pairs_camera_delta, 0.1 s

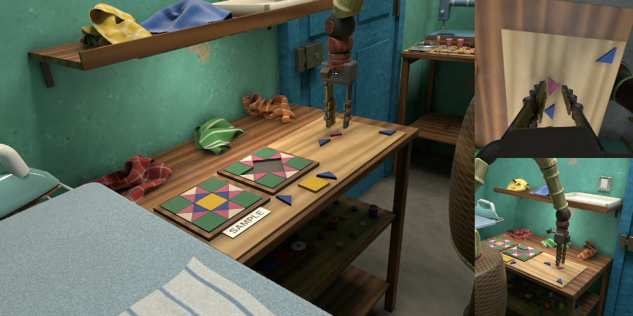R 305 -114 1243, 9 90 43, 80 19 -56, 35. Camera 1273, -9 -90 -43

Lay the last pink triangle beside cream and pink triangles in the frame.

position x=+1 y=+4 z=+2 rotation rx=+0.0 ry=+0.0 rz=+0.0
